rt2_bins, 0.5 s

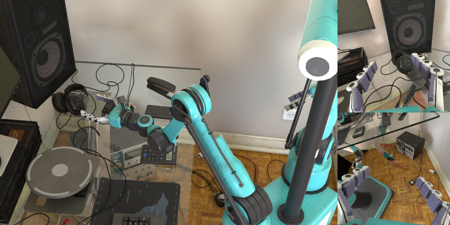R 284 -422 836, 59 53 -61, 36 -85 -39, 116. L 806 174 882, 97 25 -5, 25 -97 5, 91. Camera -420 972 2190, 51 -52 -69, -71 -71 0

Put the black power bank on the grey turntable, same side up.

0 128 128 128 128 128 128 0 105 42 102 105 165 159 55
